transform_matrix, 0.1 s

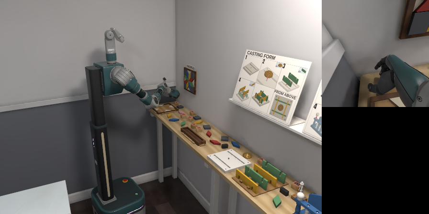R 703 144 79, 38 54 -75, 83 -56 2, 32, tips 15 15 124, 15 80 125, 6 43 74, -10 40 66, -21 39 59. Base. Camera -670 -1804 882, 50 79 -36, 84 -54 -2
matrix: 0.410 0.831 0.376 0.703 0.632 -0.556 0.540 0.144 0.658 0.016 -0.753 0.079; gripper: 0.032; thumb: 0.015 0.015 0.124; index: 0.015 0.080 0.125; middle: 0.006 0.043 0.074; ring: -0.010 0.040 0.066; little: -0.021 0.039 0.059
base: 0.000 0.000 0.000

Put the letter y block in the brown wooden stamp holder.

matrix: 0.410 0.831 0.376 0.693 0.631 -0.556 0.541 0.123 0.659 0.015 -0.752 0.073; thumb: 0.015 0.014 0.124
